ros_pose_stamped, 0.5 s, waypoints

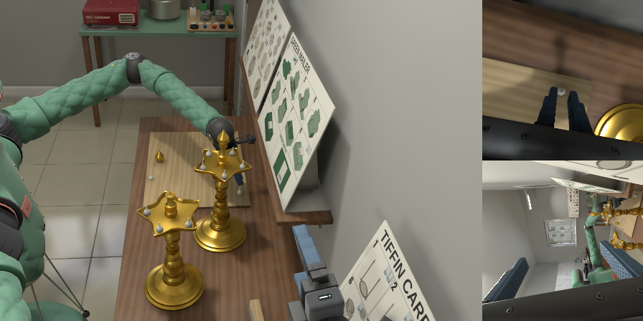R 625 -750 534, 15 99 7, 17 4 -99, 110. L 814 -14 77, 33 -8 -94, -25 -97 -1, 17. Camera 337 -1176 1087, 31 74 -59, 94 -34 5
right_pose: {position: {x: 0.6245, y: -0.7499, z: 0.5337}, orientation: {x: -0.683, y: -0.003, z: -0.113, w: 0.721}}
right_gripper: {position: 0.1100}
left_pose: {position: {x: 0.8143, y: -0.0142, z: 0.0765}, orientation: {x: 0.977, y: -0.125, z: 0.171, w: 0.018}}
left_gripper: {position: 0.0173}

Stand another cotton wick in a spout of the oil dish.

right_pose: {position: {x: 0.6247, y: -0.7501, z: 0.5336}, orientation: {x: -0.684, y: -0.003, z: -0.113, w: 0.721}}
left_pose: {position: {x: 0.8149, y: -0.0149, z: 0.0421}, orientation: {x: 0.977, y: -0.124, z: 0.174, w: 0.022}}
